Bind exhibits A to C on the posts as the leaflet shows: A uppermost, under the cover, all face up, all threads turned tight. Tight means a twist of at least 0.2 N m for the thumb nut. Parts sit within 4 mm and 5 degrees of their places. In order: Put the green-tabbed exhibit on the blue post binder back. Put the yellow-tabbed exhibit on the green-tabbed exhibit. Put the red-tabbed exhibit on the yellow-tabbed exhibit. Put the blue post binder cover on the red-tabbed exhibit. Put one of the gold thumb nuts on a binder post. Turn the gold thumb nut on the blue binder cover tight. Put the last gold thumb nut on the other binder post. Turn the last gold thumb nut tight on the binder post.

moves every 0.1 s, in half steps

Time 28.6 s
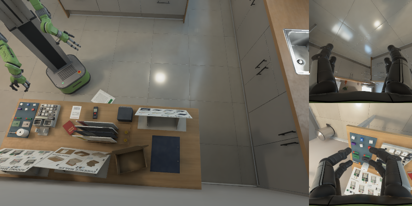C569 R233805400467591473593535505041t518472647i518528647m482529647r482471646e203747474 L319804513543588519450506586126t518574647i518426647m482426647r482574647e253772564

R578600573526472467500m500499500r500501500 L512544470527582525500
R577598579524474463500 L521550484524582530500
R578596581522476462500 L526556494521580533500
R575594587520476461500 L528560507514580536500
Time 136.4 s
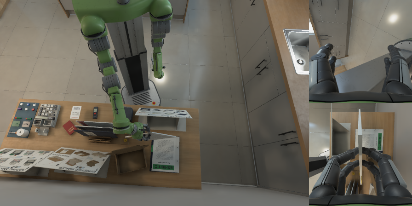C569 R490755296546589501500501400000t519493646i518508646m482507646r482492645e436720366 L500876504485557581517582445126t519574647i518426646m482426647r482574647e505775494

R596486537483476479500
R577480541476474481500
R559478538474476482500
R543476536472478482500e504544529 Le500500498
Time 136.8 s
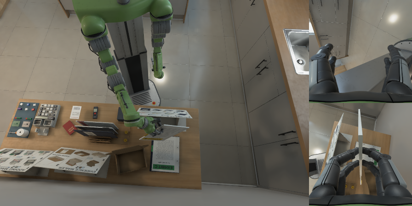C569 R508752304557582497517485403000t519493646i518508646m482507646r482492645e441726372 L500876504485557581517582445126t519574647i518426646m482426647r482574647e505775494

R534474535472478482500
R526476532470478484500
R524476532470478484500
R520476531470478486500
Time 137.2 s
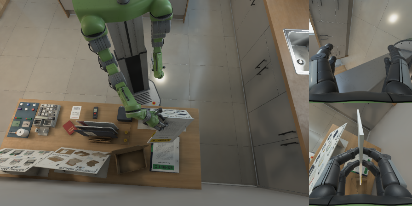C569 R514747309566575490527465411000t519493646i518508646m482507646r482492645e441735378 L500876504485557581517582445126t519574647i518426646m482426647r482574647e505775494

R516476530470480486500
R510478530470480486500
R508478529468480485500
R506478527468480485500
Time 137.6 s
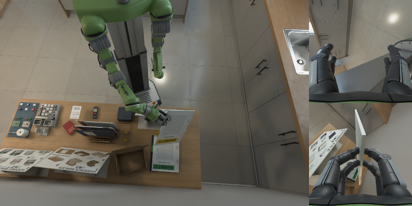C569 R518742316575564484536441428000t519493645i518508646m482507646r482493645e439741384 L500876504485557581517582445126t519574647i518426646m482426647r482574647e505775494

R505482525468482485500i500457465
R503484525468482485500
R503486525465484487500
R501490522465484487500t500529481m500457466r500540469
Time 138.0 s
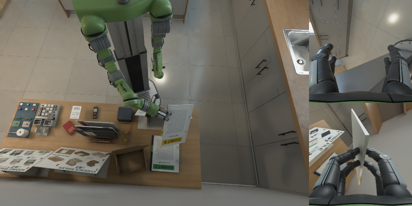C569 R519739320583553480537422449000t519493645i518508646m482508646r482493645e436748389 L500876504485557581517582445126t519574647i518426646m482426647r482574647e505775494

R499494522465484487500
R497500520465486487500
R496508518463490487500
R492516513463494489500
